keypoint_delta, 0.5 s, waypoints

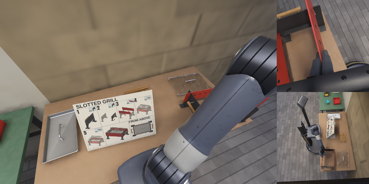R 553 575 396, 44 89 10, 24 0 -97, 2. Base. Camera 785, 0 75 66, 100 0 0

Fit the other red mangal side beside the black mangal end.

R500535500501500496499500504 B500500500
